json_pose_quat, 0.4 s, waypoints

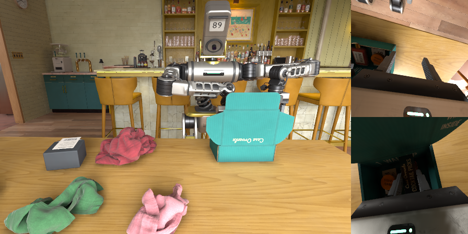R 427 32 99, 56 2 -83, 3 -100 0, 36. L 330 249 142, 0 0 -100, 1 100 0, 70. Base. Camera 1204 -211 402, -96 0 -28, 0 100 0
{"right": {"position": [0.427, 0.032, 0.099], "rotation": [0.004, -0.956, -0.013, -0.292], "gripper": 0.036}, "left": {"position": [0.330, 0.249, 0.142], "rotation": [0.002, 0.003, 1.000, 0.001], "gripper": 0.070}, "base": [0.000, 0.000, 0.000]}

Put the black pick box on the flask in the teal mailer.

{"right": {"position": [0.428, 0.032, 0.047], "rotation": [0.004, -0.956, -0.012, -0.294], "gripper": 0.033}}
